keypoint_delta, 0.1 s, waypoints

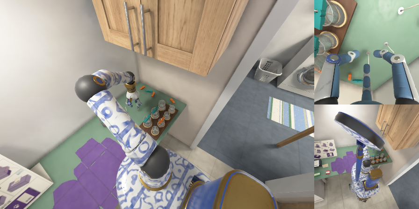R -168 683 576, 1 100 1, -83 0 56, 39, tips 0 -28 146, 24 14 147, -24 14 147. Base. Head -54 50. Camera 1592, 0 77 64, 100 0 0

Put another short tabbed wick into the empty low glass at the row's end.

R417516513501500495495500501t500500500i500500500m500500500 B500500500 E502500
